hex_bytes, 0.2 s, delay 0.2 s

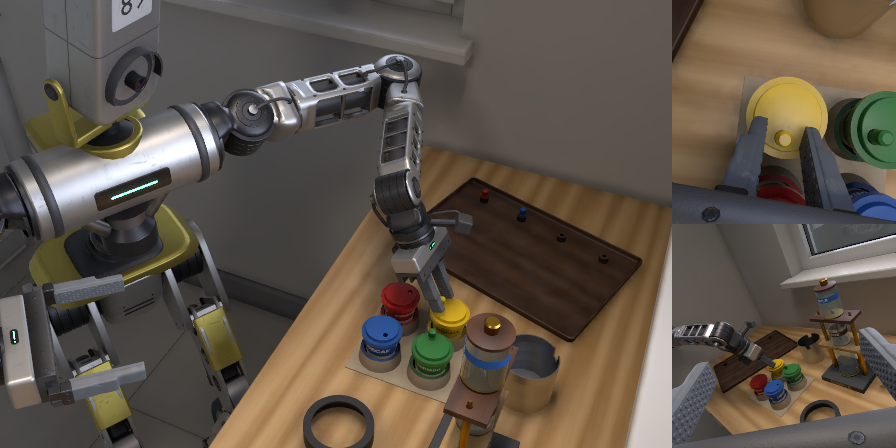R -232 635 573, 93 7 37, 35 14 -92, 110. L 173 936 907, 39 90 -22, -50 0 -87, 26. Base. Camera 1025, 0 65 76, 100 0 0

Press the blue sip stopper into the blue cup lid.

8008008008008008000008527ED755800800800C27800800800
